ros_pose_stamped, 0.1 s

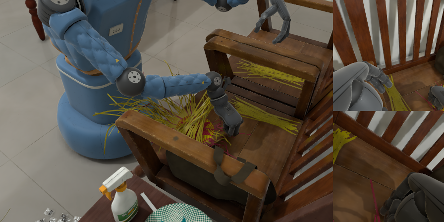R 725 19 18, 1 1 -100, 98 -19 1, 0, tips 23 43 81, 24 48 124, 6 44 75, -13 40 66. L 691 252 320, -20 -52 -83, -96 -6 26, 60, tips 17 -9 124, 27 -85 125, 6 -85 125, -16 -85 121. Camera 991 -699 859, -45 55 -71, 78 63 0
right_pose: {position: {x: 0.7251, y: 0.0189, z: 0.0184}, orientation: {x: 0.773, y: 0.635, z: 0.007, w: 0.001}}
right_gripper: {position: 0.0000}
right_thumb: {thumb_x: 0.0232, thumb_y: 0.0433, thumb_z: 0.0809}
right_index: {index_x: 0.0235, index_y: 0.0478, index_z: 0.1241}
right_middle: {middle_x: 0.0056, middle_y: 0.0437, middle_z: 0.0751}
right_ring: {ring_x: -0.0131, ring_y: 0.0403, ring_z: 0.0664}
left_pose: {position: {x: 0.6907, y: 0.2520, z: 0.3204}, orientation: {x: 0.722, y: -0.629, z: 0.100, w: 0.270}}
left_gripper: {position: 0.0599}
left_thumb: {thumb_x: 0.0169, thumb_y: -0.0087, thumb_z: 0.1236}
left_index: {index_x: 0.0270, index_y: -0.0850, index_z: 0.1249}
left_middle: {middle_x: 0.0056, middle_y: -0.0852, middle_z: 0.1246}
left_ring: {ring_x: -0.0160, ring_y: -0.0853, ring_z: 0.1211}

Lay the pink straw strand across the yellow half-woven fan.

right_pose: {position: {x: 0.7315, y: 0.0228, z: 0.0246}, orientation: {x: 0.773, y: 0.635, z: 0.015, w: 0.001}}
right_thumb: {thumb_x: 0.0232, thumb_y: 0.0440, thumb_z: 0.0809}
right_index: {index_x: 0.0234, index_y: 0.0494, index_z: 0.1244}
right_middle: {middle_x: 0.0056, middle_y: 0.0435, middle_z: 0.0752}
right_ring: {ring_x: -0.0130, ring_y: 0.0404, ring_z: 0.0663}
left_pose: {position: {x: 0.6906, y: 0.2522, z: 0.3205}, orientation: {x: 0.722, y: -0.629, z: 0.100, w: 0.270}}
left_gripper: {position: 0.0597}
left_thumb: {thumb_x: 0.0171, thumb_y: -0.0088, thumb_z: 0.1240}
left_index: {index_x: 0.0270, index_y: -0.0852, index_z: 0.1249}
left_middle: {middle_x: 0.0056, middle_y: -0.0851, middle_z: 0.1247}
left_ring: {ring_x: -0.0163, ring_y: -0.0856, ring_z: 0.1211}
